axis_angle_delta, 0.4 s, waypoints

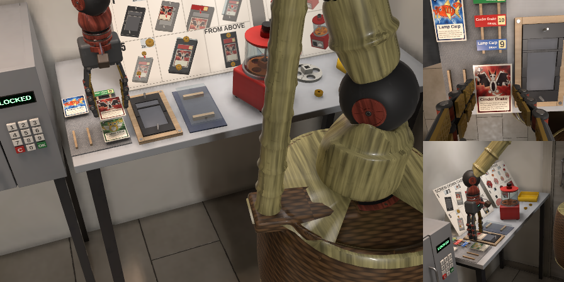R 398 497 92, -1 0 -100, 21 -98 0, 62. Camera -567 368 775, 75 -10 -65, -13 -99 0

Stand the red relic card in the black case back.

position: 2.5 -8.2 -1.0; rotation: -1.00 -0.01 0.00 0.6; gripper: 5.8
